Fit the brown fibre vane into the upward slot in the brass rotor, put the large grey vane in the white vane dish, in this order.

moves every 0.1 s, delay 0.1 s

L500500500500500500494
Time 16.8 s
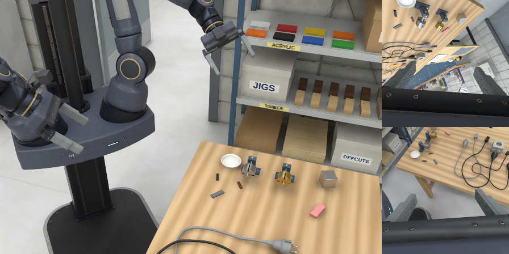C537 R436653440573567507513497401110e342582486 L535650525547556432587458526110e438582571

L504503497501500499500
L512507492502501498485
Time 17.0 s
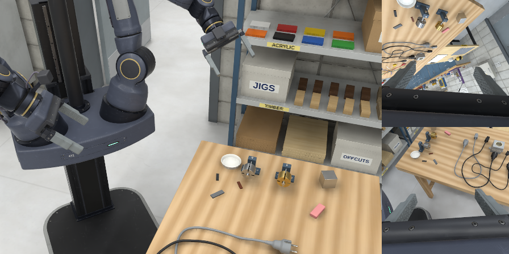C537 R436653440573568507513497401110e342582486 L536650525547556432587458525110e438582571

R499499501 L522514484503503496500
L531520477505503494490
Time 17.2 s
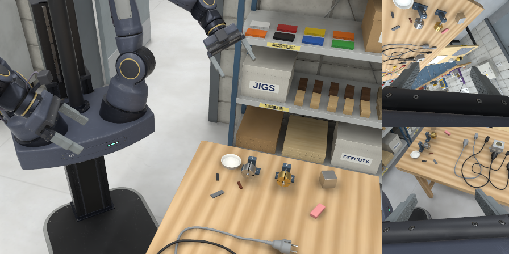C537 R436653440573567507513497401110e342582486 L539652523547556432587456524095e441581571

L533524470508504493500
R500500500 L531525466512504493491
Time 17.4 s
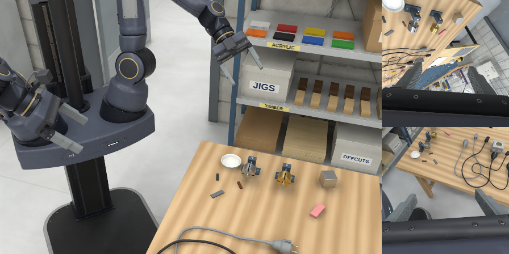C537 R436653440573567507513497401110e342582486 L546657517548557433585451519086e451580571

L525525464514505494500
L519524464516505494494
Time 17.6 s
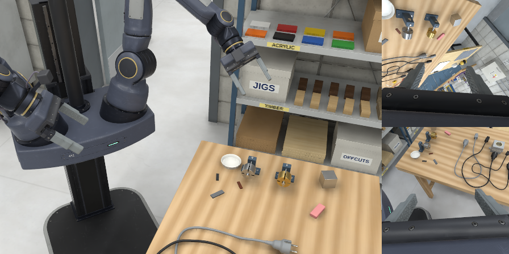C537 R436653440573568507513497401110e342582486 L552662510548561437583446511077e462580570

L512520470515505494500
L505513478512504495500
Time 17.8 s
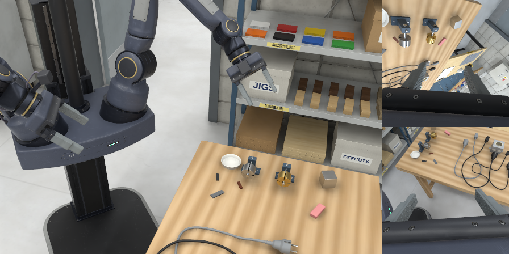C537 R436653440573568507513497401110e342582486 L556667502548566443582442502071e471581566

L501509484510503497500
L501508486509503497493
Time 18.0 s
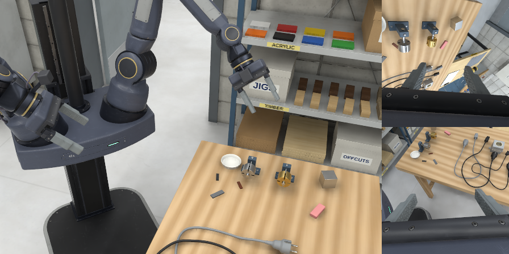C537 R436653440573568507513497401110e342582486 L557670498548570447580440494071e476582564

L500508487508503498500
L499508489508503498500
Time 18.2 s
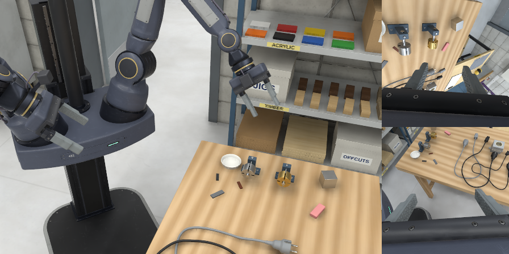C537 R436653440573568507513497401110e342582486 L557672495548572450579439489064e479582563

L498507490508503497500
L498508490508503497500
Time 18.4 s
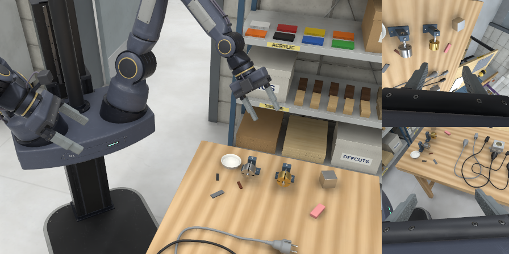C537 R436653440573568507513497401110e342582486 L557674493548574453578439483064e481583562

L496510488510504497493
L494513486514506496500
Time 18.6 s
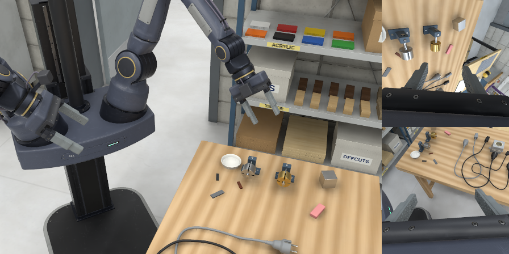C537 R436653440573568507513497401110e342582486 L557676490549576457576439478058e484583560

L493514484516507495497
L492514484517507494500
